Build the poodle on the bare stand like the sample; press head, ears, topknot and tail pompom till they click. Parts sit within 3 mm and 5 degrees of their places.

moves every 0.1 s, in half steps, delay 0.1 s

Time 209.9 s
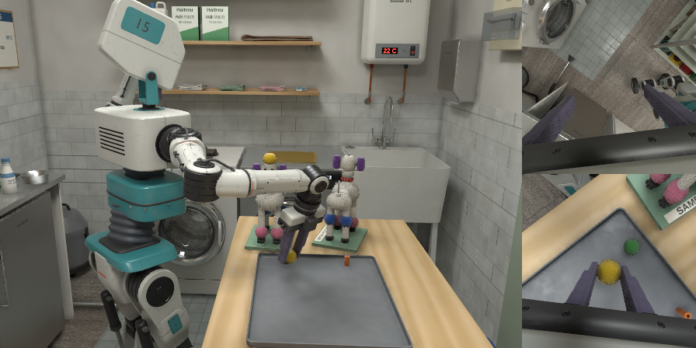C515 R519637552480595526579500561042e465572502 L377549759500600500568500427128e391498687

R541414549494538498500
R559424567493544496500
R568434578493546496500
R576436580494548498500
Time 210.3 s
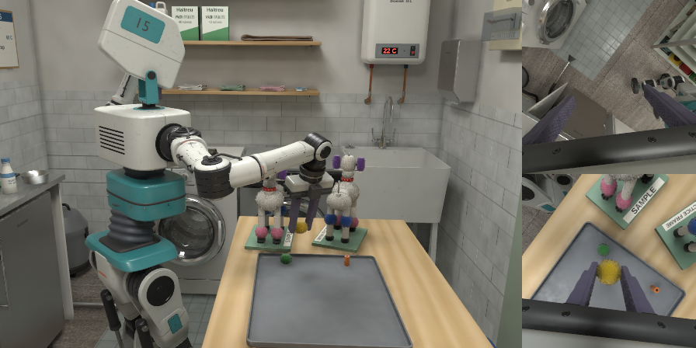C515 R531620565490596525594500534042e477569506 L377549759500600500568500427128e392497687

R576434578496550499500e586490546
R578432573496552499500
R579428569496552499500
R578424564499552497500
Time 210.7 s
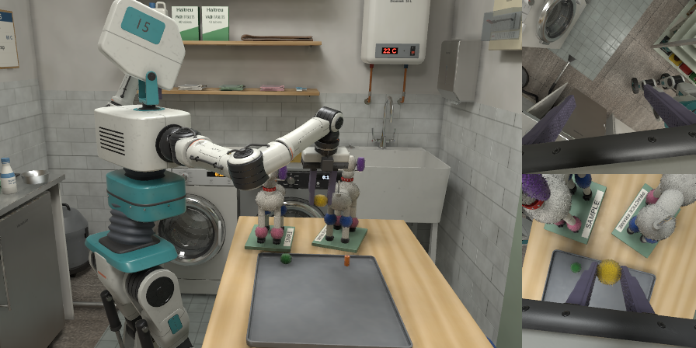C515 R548605581500597524600501496042e496566518 L378549759500600500568500427128e391498687

R576422564501552498500
R575422568503552499500
R572426573503552497500
R562432584504554495500e549462584
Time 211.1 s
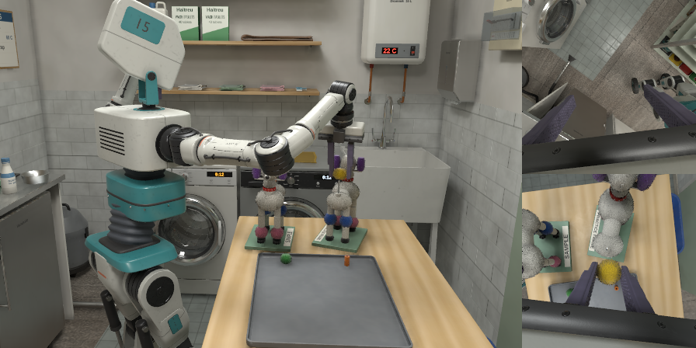C515 R564588596509597523591501458042e511561536 L378549759500600500568500427128e391498687

R552438594504556495500
R541446605504556493500
R529460610504554493500
R520472603505548491500
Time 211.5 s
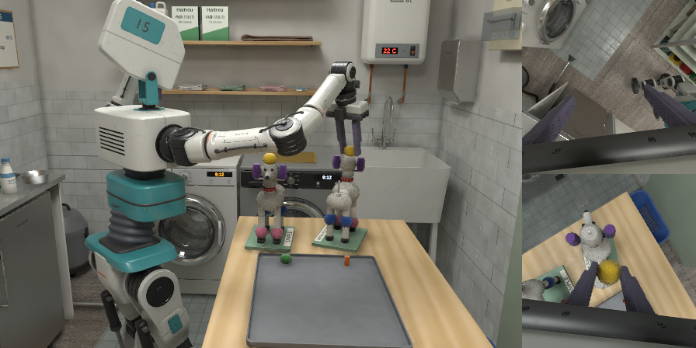C515 R573576618521596519566500425042e518552556 L377549759500600500568500427128e391498687

R514482588505542491500
R510498562504532495500
R507510538503522497500
R505512516
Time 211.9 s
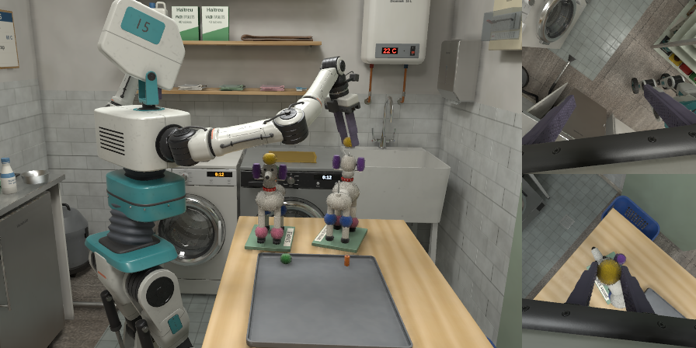C515 R575575633530594515545500411042e520549568 L377549759500600500568500427128e391498687

R501504504503502499500
hold
R498500499
hold
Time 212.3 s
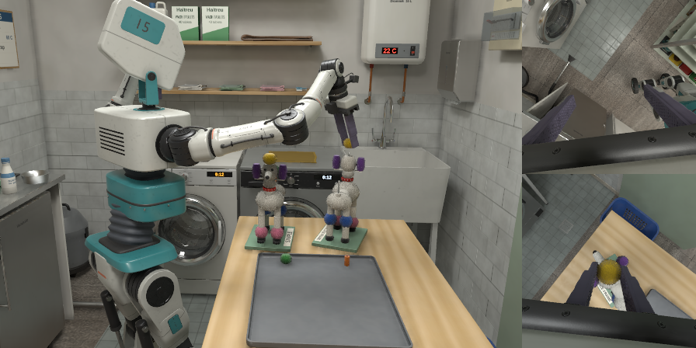C515 R575576633531594516545501410042e520550568 L377549759500600500568500427128e391498687

R500502500
R500512500
R499522497498502499500
R499524497
R501520498
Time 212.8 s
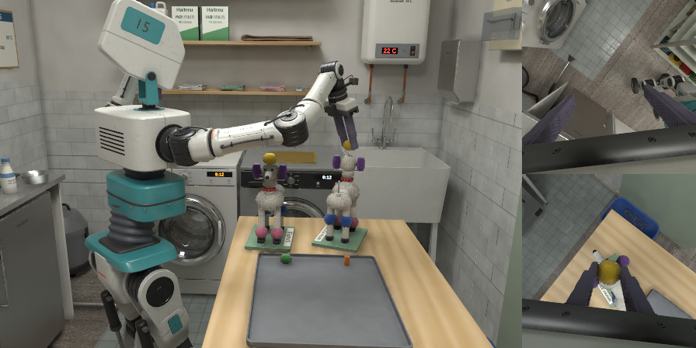C515 R575579633531594515544500410042e520552566 L377549759500600500568500427128e391498687

R500516500
R500516500
R500518500
R500516500
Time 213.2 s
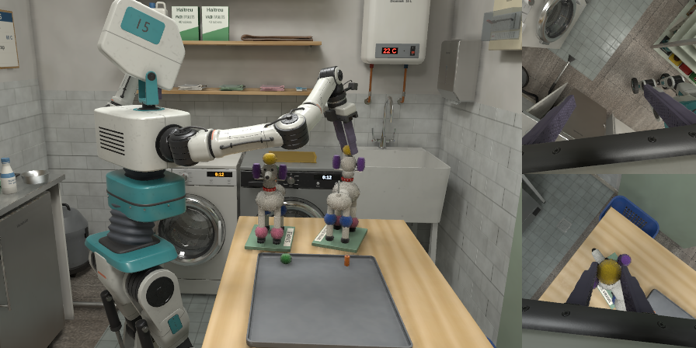C515 R575582633531594515544500410042e521553565 L377549759500600500568500427128e391498687

R501516498
hold
hold
R503518499
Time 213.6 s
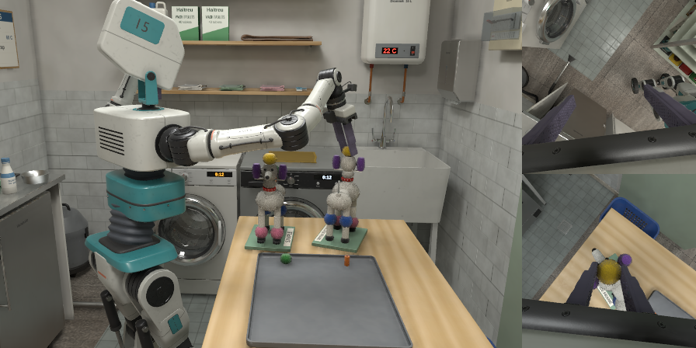C515 R575583634532593516544500410042e521553565 L377549759500600500568500427128e391498687

R503522499
R501526496
R501530496
R503532497
hold
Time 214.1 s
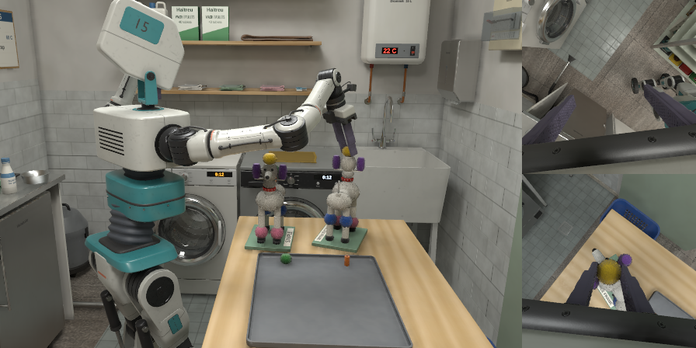C515 R575583634533593517544501410042e520554564 L377549759500600500568500427128e391498687

hold
R504534495494500505500
R502536494
hold
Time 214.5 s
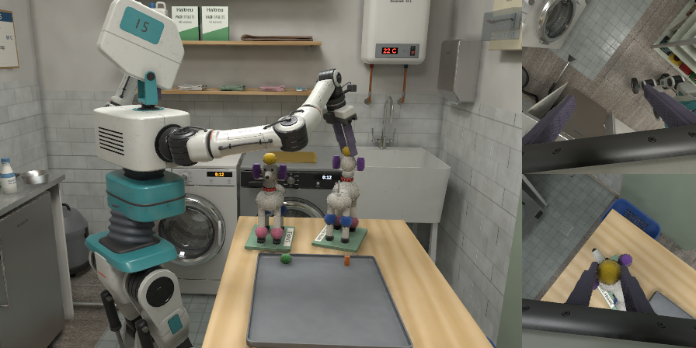C515 R575583634533593517544501410042e520554563 L377549759500600500568500427128e391498687

R503536497
hold
hold
R501520498
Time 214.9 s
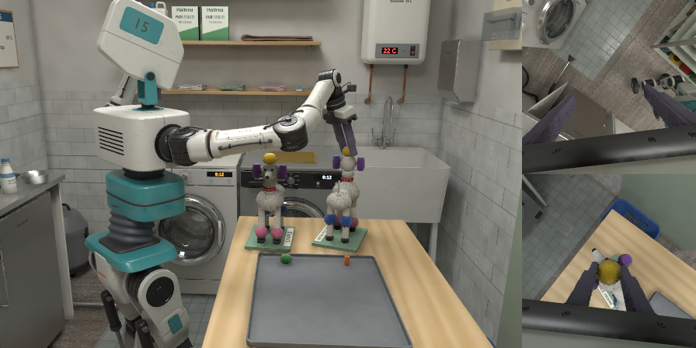C515 R575583634533593517544501410042e521554564 L377549759500600500568500427128e391498687

R501508498494500505511
R500504500
R501502498
hold
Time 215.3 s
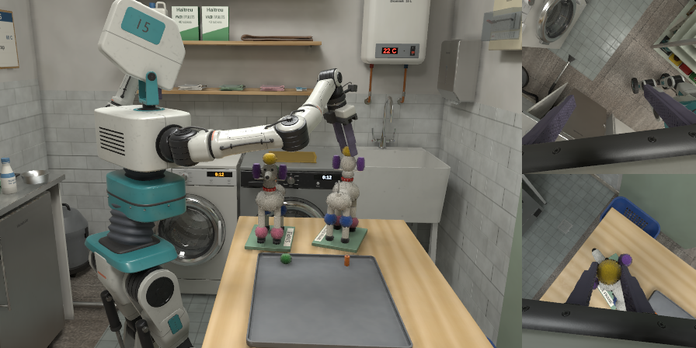C515 R575583634531594515544500410047e521554565 L377549759500600500568500427128e391498687

R500500500
hold
R500494500
R501474498
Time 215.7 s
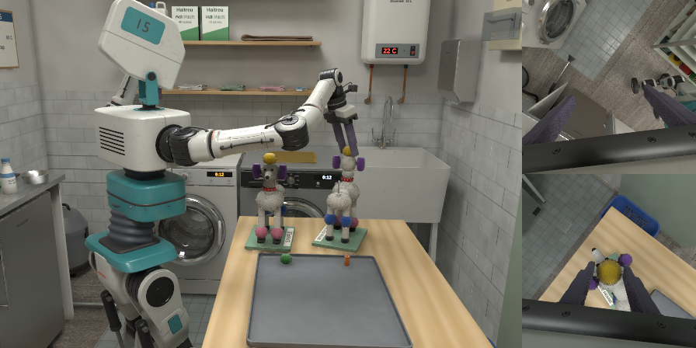C515 R575583633531594515544500410053e521553565 L377549759500600500568500427128e391498687

R501452498500500500472
R501434496
R501430490501502498500
R500452475501502496500
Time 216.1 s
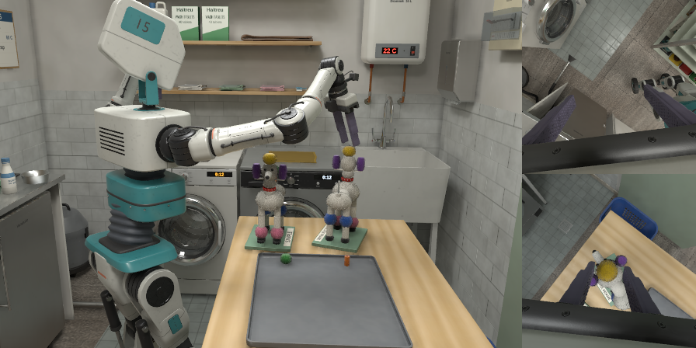C515 R575570632531594515543500410053e520547569 L377549759500600500568500427128e391498687

R497480455502502494500
R498514432502506494500
R499540416504508495500
R498562407504508495500
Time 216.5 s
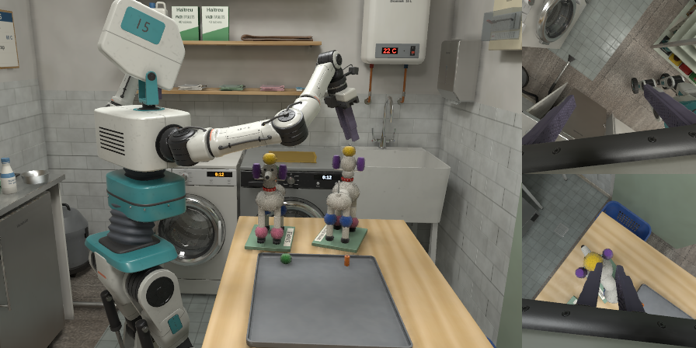C515 R575571619536592515540500408025e518552555 L377549759500600500568500427128e391498687

R495576402501510496500
R492586403501514498500
R493590408501516498500
R490594411500516500500
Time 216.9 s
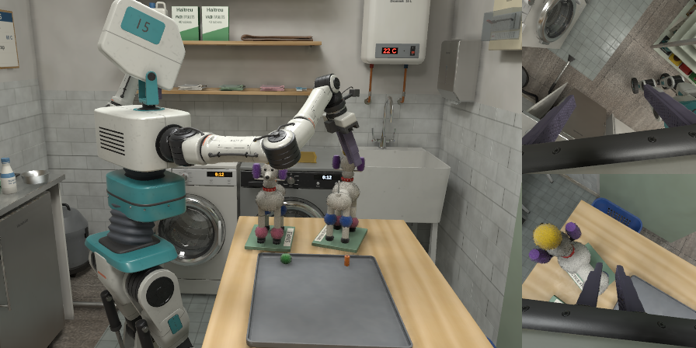C515 R574589598540591513531500405025e509562533 L377549759500600500568500427128e391498687

R487596414499518502500
R484600417499520504500
R479602420499522504500
R475602425500524506500
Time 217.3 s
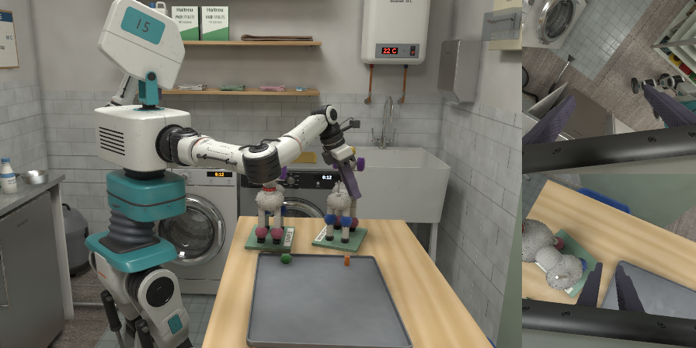C515 R570611580540591506516499401025e496566519 L377549759500600500568500427128e391498687

R474602429500524508500e456510465 Le502500501
R479596441500524508500
R482586457500522506500
R488568471498516506500
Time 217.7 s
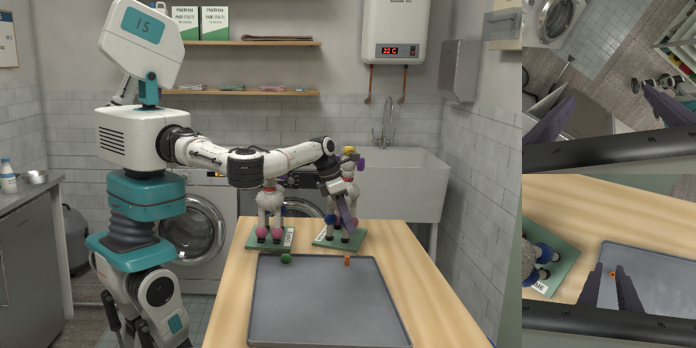C515 R565632567536593499498500400025e489567513 L377549759500600500568500427128e392498687

R494546486499510504500
R497522495
R499508497500502500500
R500500500
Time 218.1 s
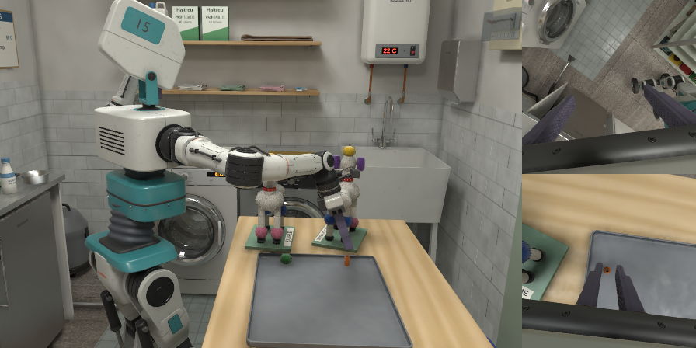C515 R564639565534594497493499400025e489566513 L378549759500600500568500427128e392498687

hold
hold
hold
R503516503
R503532503502500501500
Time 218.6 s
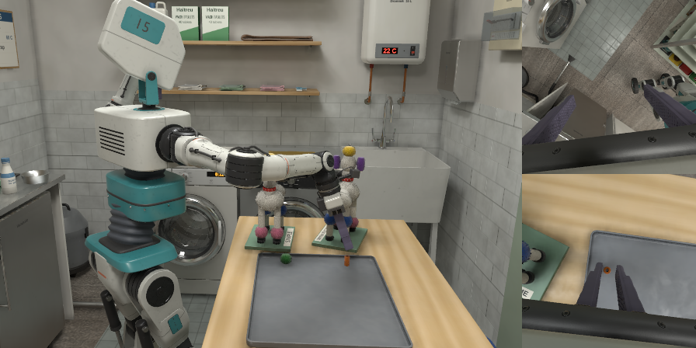C515 R565640565534594497493500400025e490566513 L377549759500600500568500427128e392498687

R501544503
R500548500
R500538500
R500526500
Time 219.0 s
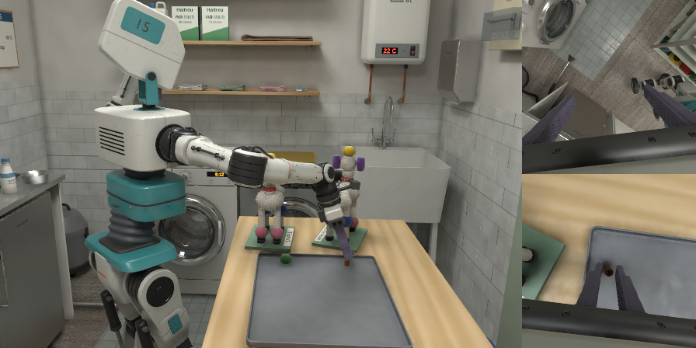C515 R565649565534594498493500400025e491566515 L378549759500600500568500427128e392498687

R500512500
hold
hold
R500500500499500502483
hold
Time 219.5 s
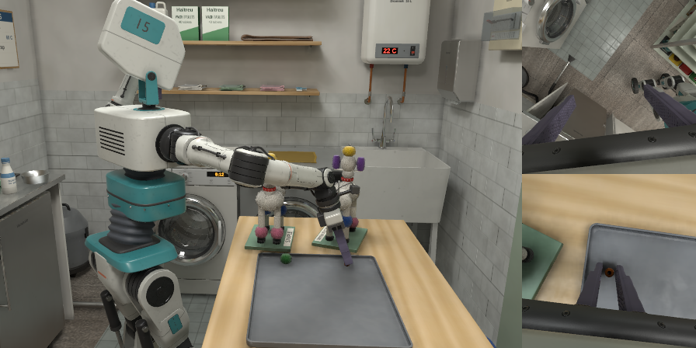C515 R565651565534594498493500400025e492566515 L377549759500600500568500427128e392498687

hold
hold
hold
hold
